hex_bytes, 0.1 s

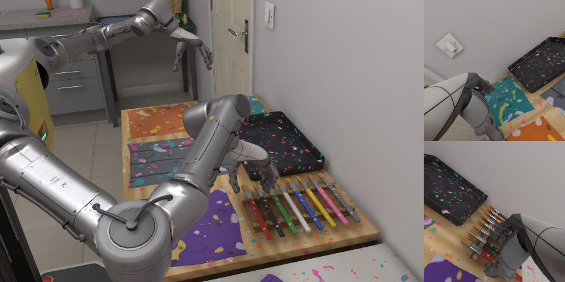R 74 553 746, 0 100 0, 98 0 21, 54, tips 13 16 134, 25 86 136, 6 85 135, -11 86 131. L -88 420 1284, 0 100 0, -97 0 -22, 104, tips 9 10 133, 25 -112 135, 7 -113 135, -11 -113 131. Base. Camera 1427, -2 49 87, 100 4 0

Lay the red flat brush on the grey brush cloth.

7C580183280080080096680382B8068007EA8008007EA8008007EA800800800800800800800000800800800800800800800800800800800800800800800
